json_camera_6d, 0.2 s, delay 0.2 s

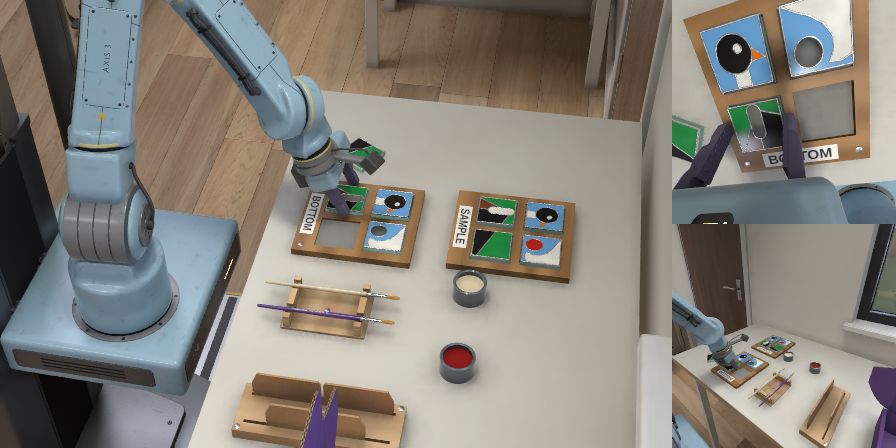R 11 -28 1702, 39 71 58, -21 68 -70, 61. Camera 1193, -3 -72 -70
{"arm": {"position": [0.011, -0.028, 1.702], "rotation": [0.895, -0.155, -0.419, -0.210, 0.683, -0.700], "gripper": 0.061}}

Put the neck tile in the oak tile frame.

{"arm": {"position": [0.010, -0.041, 1.689], "rotation": [0.898, -0.166, -0.408, -0.193, 0.685, -0.703], "gripper": 0.061}}
